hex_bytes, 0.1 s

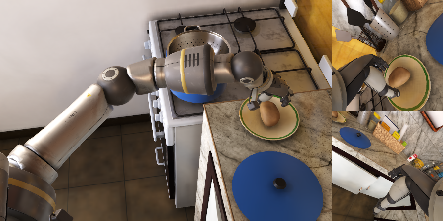R -89 649 129, 0 100 0, 99 0 -12, 81, tips 13 -10 103, 18 89 104, 3 90 105, -11 90 102, -24 88 86. L 259 766 610, -2 98 18, -99 0 -13, 63, tips 13 -1 104, 18 -77 105, 3 -77 105, -11 -78 102, -23 -78 91. Camera 1761, -2 79 61, 100 3 0

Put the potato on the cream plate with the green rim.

8008008008008008000008008008008008008008008008008008008008008008007B48B2769800800800364800800800800800800800800800800800800800800800
